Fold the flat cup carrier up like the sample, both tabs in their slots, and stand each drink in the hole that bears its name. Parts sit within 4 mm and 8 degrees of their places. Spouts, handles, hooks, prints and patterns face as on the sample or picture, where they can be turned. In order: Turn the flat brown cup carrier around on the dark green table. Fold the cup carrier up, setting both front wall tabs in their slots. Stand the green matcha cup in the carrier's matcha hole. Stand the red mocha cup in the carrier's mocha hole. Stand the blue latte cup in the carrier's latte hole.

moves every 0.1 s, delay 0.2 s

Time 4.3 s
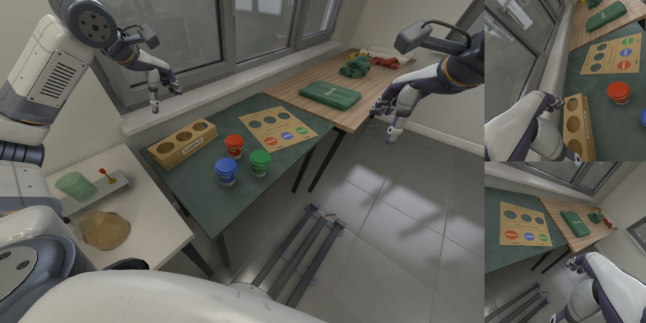C547 R580552328500600500528500596096t515488623i521606624m504606625r487607622l472604602e630539254 L444556365500600500472500404096t515512623i521394624m504394625r487393622l472396602e380556304

hold
R500498500 L500498500
R500493500e500493500 L500493500e500493500
R500486500e500485500 L500486500e500485500
R500478500e500478500 L500478500e500478500
R500474499e500475501 L500473500e501476501
R500470500e499473501 L500470500e502474503
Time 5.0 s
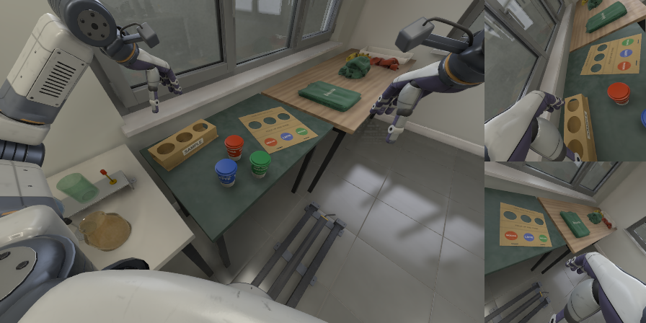C548 R580552328500600500528500596096t515488623i521606624m504606625r487607622l472604602e630539254 L444556365500600500472500404096t515512623i521394624m504394625r487393622l472396602e381556304

R500474500e499475501 L500474500e501476501
R500475500e500476501 L500476500e500476501
R500476500e500476500 L500476500e500476500
R500476500e500476500 L500476500e500476500
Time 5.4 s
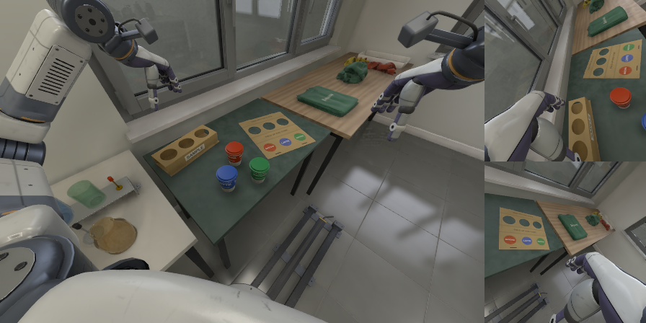C547 R580551328500600500528500596096t515488623i521606624m504606625r487607622l472604602e630538255 L444555365500600500472500404096t515512623i521394624m504394625r487393622l472396602e381556305

R500477500e500477500 L500477500e500477500
R500478500e500477500 L500478500e500477499
R500476500e500476500 L500476500e500476500
R500477500e500476500 L500477500e499476499
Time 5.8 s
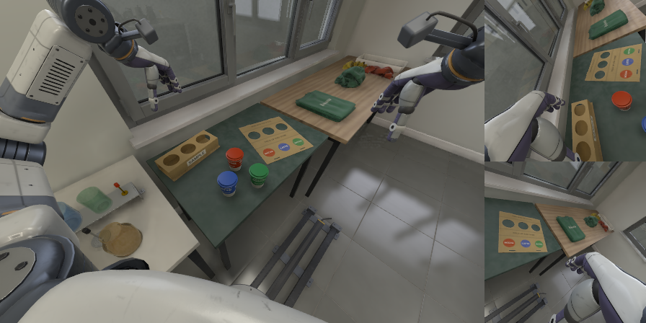C547 R580551328500600500528500596096t515488623i521606624m504606625r487607622l472604602e630539255 L444555365500600500472500404096t515512623i521394624m504394625r487393622l472396602e381556305

R500477500e500476500 L500477500e499475499
R500481500e501478499 L500481500e498477498
R500486500e501483499 L500486500e498481497
Re501492499 L500493500
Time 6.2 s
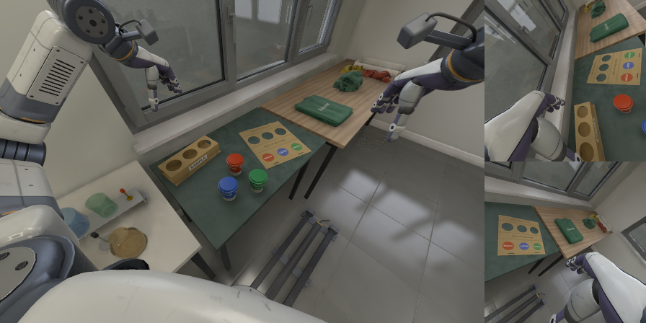C547 R580551328500600500528500596096t515488623i521606624m504606625r487607622l472604602e630538255 L444555365500600500472500404096t515512623i521394624m504394625r487393622l472396602e381555305

hold
hold
hold
hold
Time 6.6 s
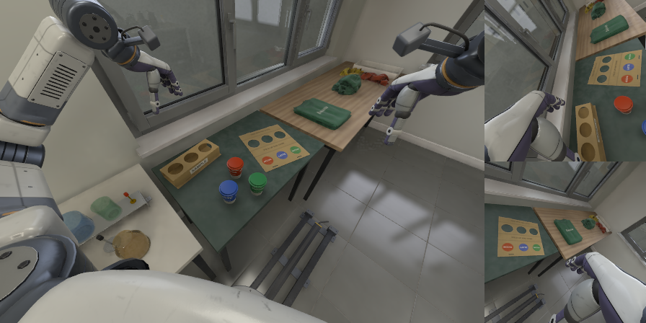C547 R580553328500600500528500596096t515488623i521606624m504606625r487607622l472604602e630540255 L444557365500600500472500404096t515512623i521394624m504394625r487393622l472396602e380557304

hold
B501499501
B504498504
B509496509
B514492514
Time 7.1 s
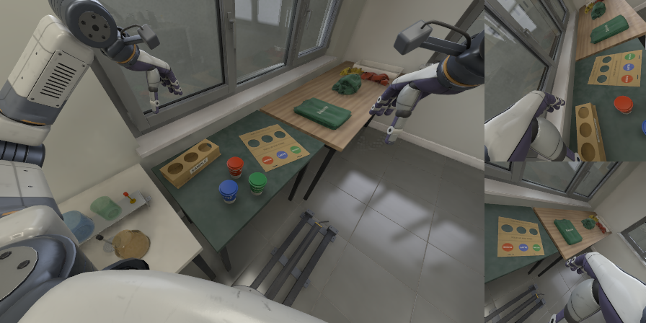C547 R580553328500600500528500596096t515488623i521606624m504606625r487607622l472604602e630540255 L444556365500600500472500404096t515512623i521394624m504394625r487393622l472396602e381557304

B519489519
B524486524
R501500501 B528483528
B532480532
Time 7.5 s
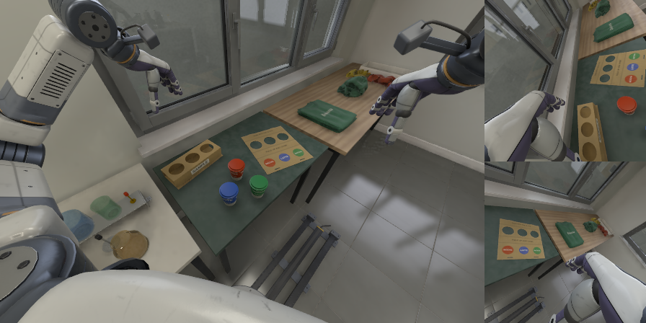C547 R580552328500600500528500596096t515488623i521606624m504606625r487607622l472604602e631540255 L444556365500600500472500404096t515512623i521394624m504394625r487393622l472396602e381557304

B535477536
B539473540
B543469544
B545465547
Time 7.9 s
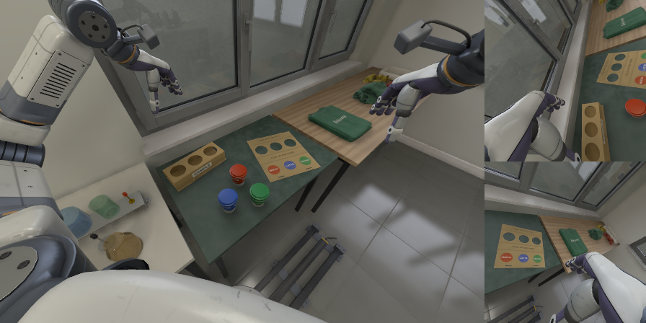C547 R580552328500600500528500596096t515488623i521606624m504606625r487607622l472604602e630539255 L444556365500600500472500404096t515512623i521394624m504394625r487393622l472396602e381557304

B547460550
B549456552
B550452554
B550448556
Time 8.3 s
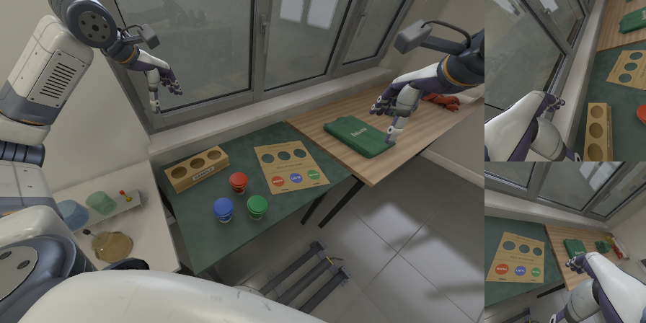C547 R580552328500600500528500596096t515488623i521606624m504606625r487607622l472604602e633539259 L444556365500600500472500404096t515512623i521394624m504394625r487393622l472396602e382557304

B549445558
B548441559
B546439559
B544436560
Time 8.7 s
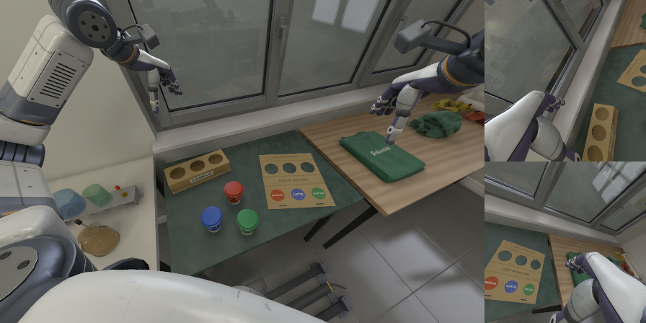C547 R580552328500600500528500596096t515488623i521606624m504606625r487607622l472604602e630539255 L444556365500600500472500404096t515512623i521394624m504394625r487393622l472396602e381557304

B540435559
B537434559
B533435557
B530435556
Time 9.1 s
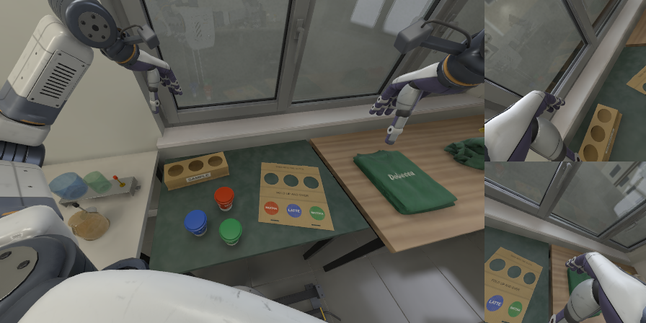C548 R580552328500600500528500596096t515488623i521606624m504606625r487607622l472604602e633539258 L444556365500600500472500404096t515512623i521394624m504394625r487393622l472396602e382557302

B526436554
B522438552
B518442549
B515445546
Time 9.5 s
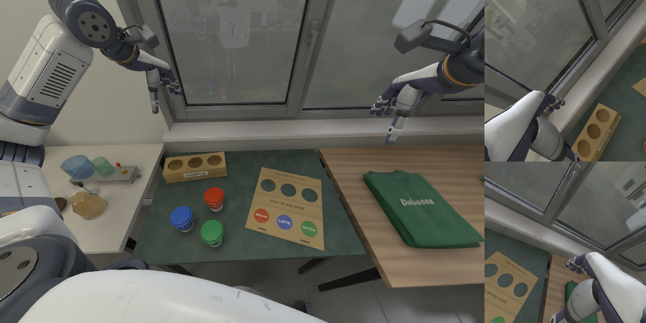C548 R580552328500600500528500596096t515488623i521606624m504606625r487607622l472604602e630539254 L444556365500600500472500404096t515512623i521394624m504394625r487393622l472396602e380557304

B512449543
B510453540
B507459535
B505464530
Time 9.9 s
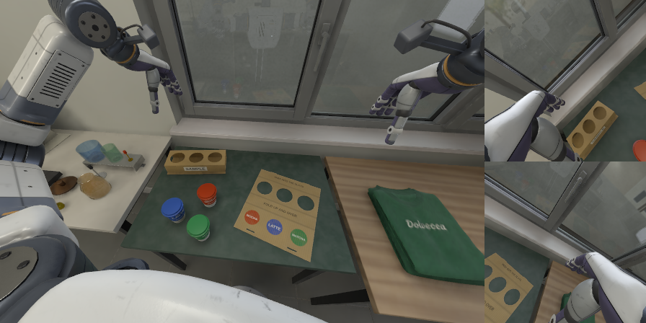C547 R580552328500600500528500596096t515488623i521606624m504606625r487607622l472604602e630539255 L444556365500600500472500404096t515512623i521394624m504394625r487393622l472396602e380557304

B503469526
B502474523
B502480518
B501486513
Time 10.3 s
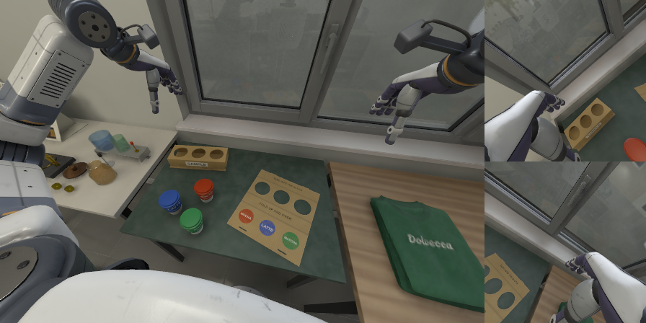C547 R580552328500600500528500596096t515488623i521606624m504606625r487607622l472604602e630539255 L443556365500600500472500404096t515512623i521394624m504394625r487393622l472396602e380557304

B500492507
hold
hold
hold
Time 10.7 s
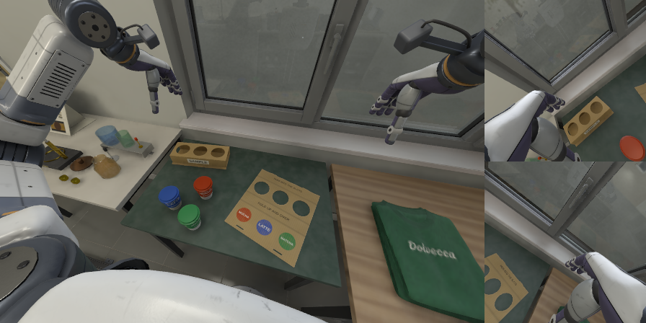C548 R580553328500600500528500596096t515488623i521606624m504606625r487607622l472604602e630539255 L443556365500600500472500404096t515512623i521394624m504394625r487393622l472396602e380557304

hold
hold
hold
hold
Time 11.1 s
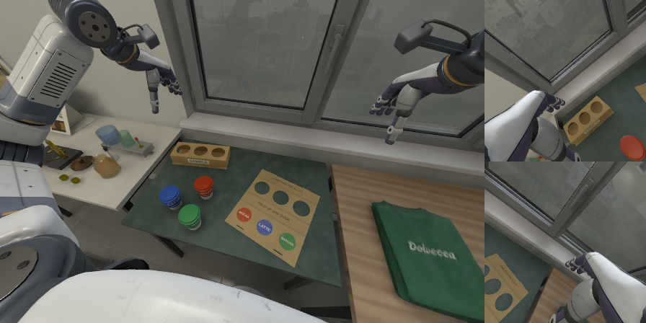C548 R580552328500600500528500596096t515488623i521606624m504606625r487607622l472604602e630539254 L444556365500600500472500404096t515512623i521394624m504394625r487393622l472396602e381557304

hold
hold
Li499500500m500508500r500502501
Li497500500m500530494r500525500l501510505
Li495500500m501553474r501555484l504540505
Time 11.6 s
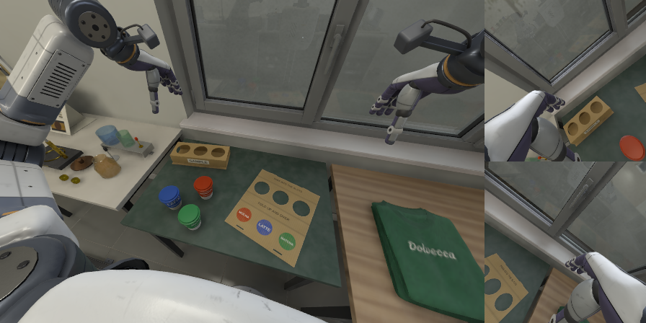C547 R580552328500600500528500596096t515488623i521606624m504606625r487607622l472604602e630539255 L444556365500600500472500404096t515512623i521394624m504394625r487393622l472396602e381557304

Li495500500m502551453r502559458l507562483
Lm502530457r502538446l506552457
Lm501509475r501513463l503524456
Lr501501485l500502475
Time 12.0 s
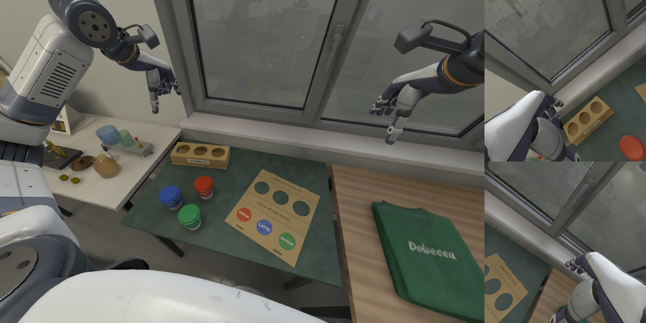C547 R580552328500600500528500596096t515488623i521606624m504606625r487607622l472604602e630539255 L444556365500600500472500404073t515512623i516395624m505453589r489455593l477450598e381557304

Lr500500496l500499491
Ll500499497
Rt502501500i500502499
Rt527518502i501506497m500506499r500502499 Lr500500499l501500499
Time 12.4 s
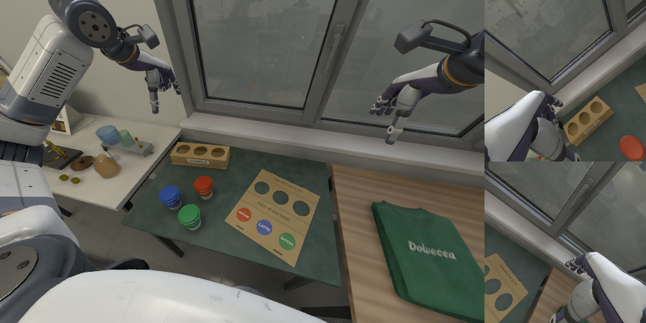C547 R580552328500600500528500596096t515488623i521606624m504606625r487607622l472604602e630539255 L444556365500600500472500404072t515512623i515395624m506456575r490460567l478461561e381557304

Rt554548492i503523487m500519496r499511496l498503498
Rt556576473i505533478m500534487r497525488l495507495
Rt525588455i505533475m500534484r496528483l491514489 Ll500500499
Rt489572458i503521480m501526482r497519487l490516486
Ri501509491m501512489r498510492l493511489
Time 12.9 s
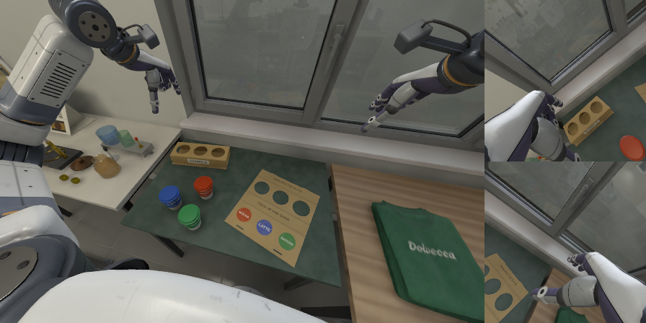C547 R580552328500600500528500596079t569531616i524623616m504626621r486619617l470606601e630539255 L444556365500600500472500404072t515512623i515395624m506456575r490460566l479461560e381557304

Rt488515490i500503496m500506493r499508493
Rt492506498i500503497r499507493l499501499
Ri501502497l499503497
Rt495501501i500500499l500501498 Lt500499501i500502501
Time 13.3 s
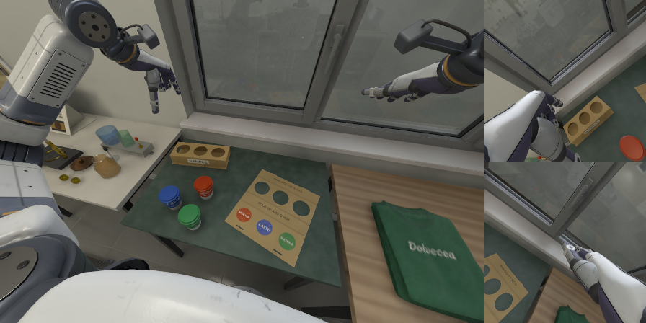C547 R580552328500600500528500596031t560602575i526643598m504652603r483642601l461619590e630539255 L444556365500600500472500404072t515512623i515395624m506456575r490460566l479461560e381557304

R506506499500504500500t498501500 L504504499500498500500t500488501i500517499
R516515497500511500500 L510511499500496500500
R530528494500519500500l499504495 L518520498500493500500t500487501i500513495
R541538492501526499500 L524526497500491500500i501513483
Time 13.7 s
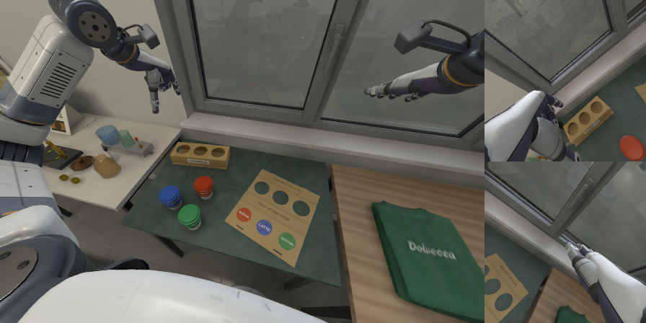C547 R580553328500600500530500595030t555604575i527643597m504653602r482645597l461619590e630540254 L444557365500600500472500404067t515510624i515400625m506456575r490460566l479461560e381557304

R547544491501531499500t501500500 L529530496500489500500t500496497i501511485
R548546490501533499500 L531533496500488500500t500494493i501510489
R547547486501534499500 L532536496500487500500t500489485i500502497
R546547482501535499500t499500500 L532537496500486500500t501489484i501504500
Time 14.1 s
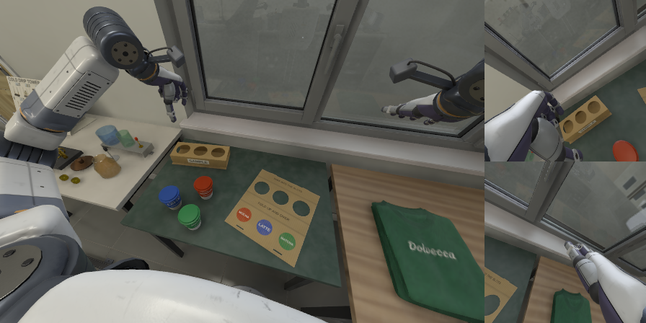C547 R594566325501600501558499581030t556604574i526643596m504653602r482645597l461620589e634545247 L452566364500600500483500401042t515497624i516422610m506456575r490460566l479461560e384560307

R545546477500536499500 L533537496500486500500t501490488
R544545474500537499500t498501500 L533537496500487500500t499500501i500503500
R541545471500538498500 L533537496500487500500t500493499i501509497m500500497r500499498l500500498
R538546468500540498500 L533537496500487500500t500497498i500503499m500500499r500499500l501500500e531511518
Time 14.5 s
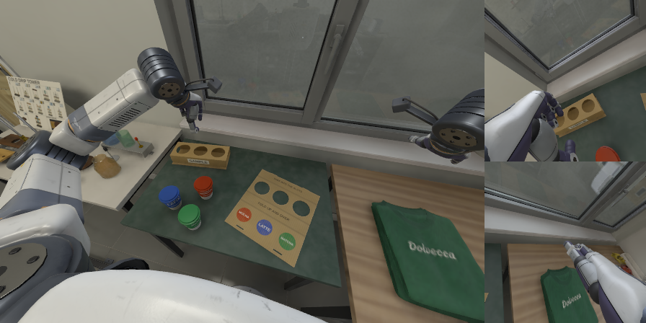C547 R615586317502600501591498540030t557603574i526643596m504653602r482645597l461620589e637553237 L466582362500600500504500400025t516482607i517428608m506456575r490460566l479461560e395568316

R534546464500542498500t499500500 L533537496500486500500t501489494i501507497m500500498r500500498l501500499e530505518
R531545461500544498500e502503490 L533536496500486500500t502484493i502511496m500500497r500500497l501500497e530497518
R525546459499546498500e501493495 L533536495500486500500t500501500i499495502m500500502r500500501l500500501e531495518
R520546457499551498500t501500500e501491500 L533536496500486500500m500500502e534491518
